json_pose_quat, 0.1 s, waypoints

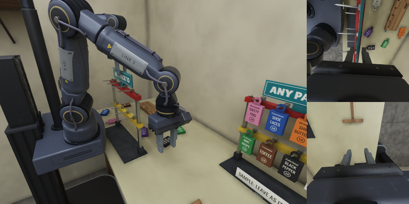R 292 -510 224, 0 0 -100, -100 -5 0, 40. L 294 -98 394, 0 1 -100, 100 6 0, 24. Base. Camera 49 -870 559, 44 81 -38, 87 -49 -2
{"right": {"position": [0.292, -0.510, 0.224], "rotation": [0.002, -0.726, 0.688, 0.000], "gripper": 0.040}, "left": {"position": [0.294, -0.098, 0.394], "rotation": [0.001, -0.687, -0.727, -0.005], "gripper": 0.024}, "base": [0.000, 0.000, 0.000]}

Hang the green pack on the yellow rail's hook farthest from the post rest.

{"left": {"position": [0.294, -0.098, 0.424], "rotation": [-0.001, -0.687, -0.727, 0.001]}, "base": [0.001, 0.000, 0.000]}
